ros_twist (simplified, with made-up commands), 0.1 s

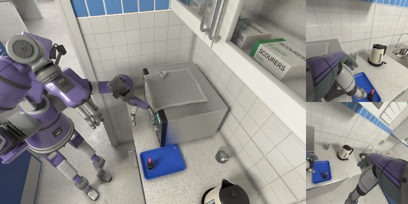R 420 18 1457, 0 0 -100, 100 0 0, 96, tips 15 -12 123, 21 106 124, 4 106 125, -13 107 122. L 496 220 1212, 36 -43 -83, -80 -60 -3, 72, tips 15 -3 124, 21 -90 125, 4 -90 125, -12 -91 122. Camera 774 -155 1857, -35 59 -73, 86 51 0

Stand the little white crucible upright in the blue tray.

right_twist: {linear: {x: 0.000, y: 0.000, z: 0.000}, angular: {x: 0.00, y: 0.00, z: 0.00}}
right_gripper: {position: 0.096}
right_thumb: {thumb_x: 0.000, thumb_y: 0.000, thumb_z: 0.000}
right_index: {index_x: 0.000, index_y: 0.000, index_z: 0.000}
right_middle: {middle_x: 0.000, middle_y: 0.000, middle_z: 0.000}
right_ring: {ring_x: 0.000, ring_y: 0.000, ring_z: 0.000}
left_twist: {linear: {x: -0.009, y: 0.163, z: 0.150}, angular: {x: 0.37, y: 0.20, z: -0.14}}
left_gripper: {position: 0.072}
left_thumb: {thumb_x: 0.000, thumb_y: 0.000, thumb_z: 0.000}
left_index: {index_x: 0.000, index_y: 0.000, index_z: 0.000}
left_middle: {middle_x: 0.000, middle_y: 0.000, middle_z: 0.000}
left_ring: {ring_x: 0.000, ring_y: 0.000, ring_z: 0.000}
